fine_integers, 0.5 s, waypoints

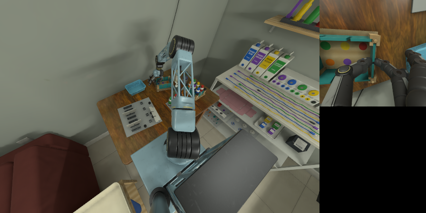R 801 -341 81, 5 13 -99, 34 93 14, 0, tips 0 -13 175, 30 94 176, 0 11 178, -30 94 176. Camera -1 163 948, 47 -32 -82, -56 -83 0
80106,-34057,8149,5367,30594,2091,38,0,-1260,17491,3034,9440,17634,0,1108,17777,-3034,9424,17629

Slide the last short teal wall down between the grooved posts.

80101,-34046,8037,5374,30599,2091,899,0,-1728,17465,3034,9525,17621,0,1475,17728,-3034,9429,17680
